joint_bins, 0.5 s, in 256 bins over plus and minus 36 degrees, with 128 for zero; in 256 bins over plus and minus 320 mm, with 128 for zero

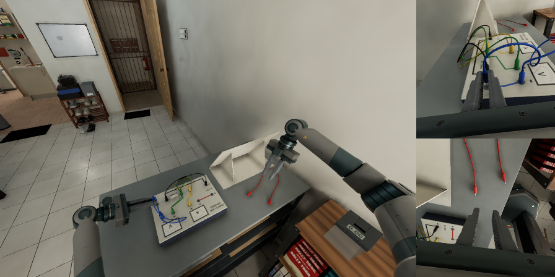R joints 52 49 -44 89 -95 102 95, 597 -353 196, -13 30 -94, -90 -43 -1, 28. L joints 9 5 24 96 69 -94 106, 579 214 91, 42 -83 -37, -89 -45 0, 11. Torso joints 845. Base. Camera 143 -10 766, 81 -8 -59, -10 -99 0

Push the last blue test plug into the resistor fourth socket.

128 128 128 128 128 128 128 56 127 128 128 123 128 130 123 0 128 128 128 128
